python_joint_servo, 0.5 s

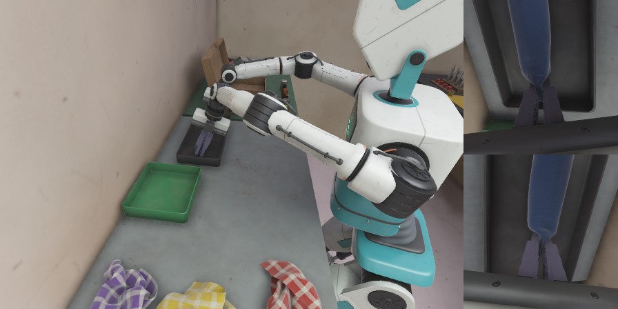R joints 98 23 -111 53 103 -63 -78, 691 -211 34, 30 8 -95, 91 27 31, 8. L joints 102 -10 -122 46 -75 69 -20, 630 -13 35, 29 10 -95, -91 -27 -30, 8. Torso joints 268. Base. Camera 217 713 624, 29 -76 -58, -92 -39 4
right.servo_j([1.711, 0.410, -1.942, 0.927, 1.794, -1.096, -1.370])
right.gripper.move(0.008)
left.servo_j([1.784, -0.173, -2.123, 0.806, -1.300, 1.209, -0.345])
left.gripper.move(0.008)
torso.move(0.268)
base.move(0.000, 0.000, 0.000)

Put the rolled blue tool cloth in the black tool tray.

right.servo_j([1.690, 0.400, -1.937, 0.908, 1.788, -1.081, -1.376])
right.gripper.move(0.005)
left.servo_j([1.764, -0.176, -2.129, 0.791, -1.310, 1.193, -0.349])
left.gripper.move(0.004)
